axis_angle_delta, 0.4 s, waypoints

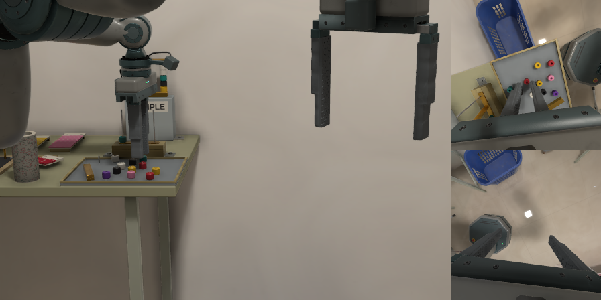R 389 -460 1036, 0 0 -100, 0 -100 0, 128. L 674 225 845, 0 0 -100, -92 -39 0, 26. Camera -477 -885 1244, 77 59 -25, 60 -80 -2

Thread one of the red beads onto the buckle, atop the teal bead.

right position: 0.0 0.1 0.0
left position: -0.1 -0.5 -2.5; rotation: -0.95 0.23 -0.20 0.3
